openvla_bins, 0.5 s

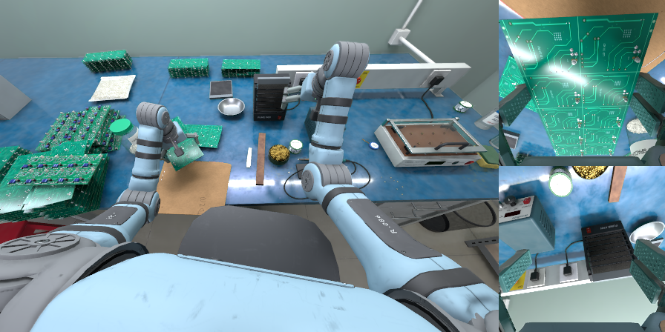R 179 -197 550, -2 1 100, -98 -18 -2, 120. L -265 -63 659, -5 30 95, -84 51 -20, 118. Camera 609, 0 -54 -84

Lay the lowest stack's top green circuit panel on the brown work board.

128 128 128 128 128 128 255 132 196 98 124 166 208 221
